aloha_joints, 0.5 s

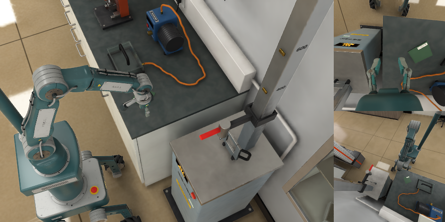R joints -5 19 109 0 53 -8, 476 43 152, -1 -1 -100, -24 97 0, 40. Base. Camera 334 -702 1439, 16 48 -86, 95 -32 0
[-0.096, 0.323, 1.901, -0.007, 0.927, -0.144, 0.57, 0.000, 0.000, 0.000]

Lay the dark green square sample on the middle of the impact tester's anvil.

[-0.289, 0.521, 1.742, -0.004, 0.879, -0.283, 0.57, 0.000, 0.000, 0.000]
